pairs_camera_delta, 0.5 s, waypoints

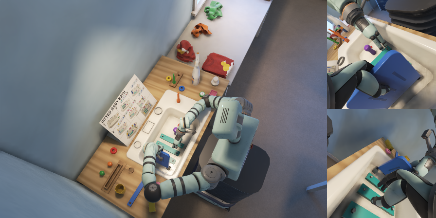R 100 247 1556, 7 47 88, -63 71 -32, 28, tips 13 19 105, 18 59 105, 3 59 105. L -29 307 1509, -5 71 70, -48 60 -64, 12, tips 12 -25 104, 17 -50 105, 4 -50 105. Base. Camera 1597, -8 -47 -88

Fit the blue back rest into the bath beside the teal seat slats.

R: position x=+0 y=+0 z=+0 grip=+1 thumb thumb_x=+0 thumb_y=+0 thumb_z=+0 index index_x=+0 index_y=+0 index_z=+0 middle middle_x=+0 middle_y=+0 middle_z=+0 | L: position x=+7 y=+4 z=+3 rotation rx=+2.1 ry=-2.1 rz=+2.0 grip=-12 thumb thumb_x=+0 thumb_y=-10 thumb_z=-3 index index_x=-1 index_y=+6 index_z=-2 middle middle_x=+0 middle_y=+4 middle_z=-1 | base forward=+0 left=+0 turn_left=+0.0
